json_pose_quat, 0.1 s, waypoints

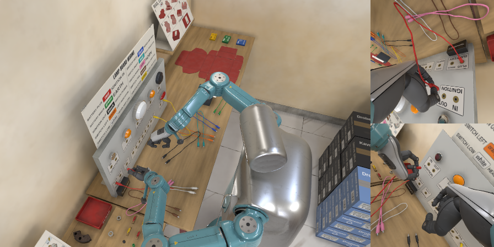R 510 -87 248, 0 0 -100, 95 30 0, 12, tips 18 28 107, 18 66 108, 6 44 74. L 599 65 237, 100 -6 -4, 7 71 71, 0, tips 18 -35 106, 19 -57 109, 7 -45 62. Base. Camera 154 583 1329, 20 -61 -77, -95 -32 0
{"right": {"position": [0.510, -0.087, 0.248], "rotation": [0.002, -0.592, -0.806, 0.001], "gripper": 0.012, "thumb": [0.018, 0.028, 0.107], "index": [0.018, 0.066, 0.108], "middle": [0.006, 0.044, 0.074]}, "left": {"position": [0.599, 0.065, 0.237], "rotation": [0.649, 0.295, 0.657, 0.245], "gripper": 0.000, "thumb": [0.018, -0.035, 0.106], "index": [0.019, -0.057, 0.109], "middle": [0.007, -0.045, 0.062]}, "base": [0.000, 0.000, 0.000]}

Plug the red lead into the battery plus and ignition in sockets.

{"right": {"thumb": [0.018, 0.027, 0.106], "index": [0.018, 0.066, 0.107]}, "left": {"position": [0.633, 0.081, 0.241], "rotation": [0.653, 0.304, 0.650, 0.240], "thumb": [0.020, -0.053, 0.096], "index": [0.022, -0.038, 0.095]}, "base": [0.000, -0.001, 0.000]}
